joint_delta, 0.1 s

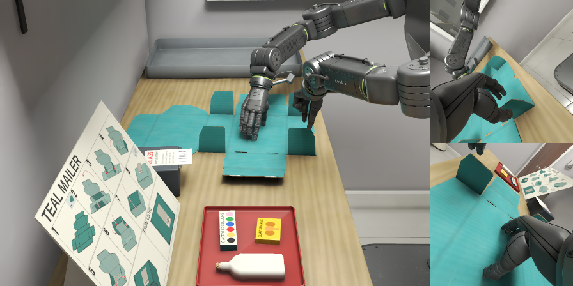R joints 67 28 -84 86 81 -47 -19, 532 -3 13, 2 2 -100, 32 95 2, 81, tips 13 -6 103, 18 89 104, 3 89 105, -10 90 103, -23 87 86. L joints 88 61 -101 124 95 -44 -33, 408 123 99, 13 0 -99, -4 100 0, 28, tips 13 -19 105, 20 -60 106, 6 -60 105, -8 -34 56, -18 -33 50. Torso joints 680. Camera 569 1424 719, 5 -88 -46, -100 -5 -3

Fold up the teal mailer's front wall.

R497494495489499496500499t502500500i500500500m499502501r500500500l500501499 L481489489500467519512483t501484496i499508498m499509498r500500498l500500500
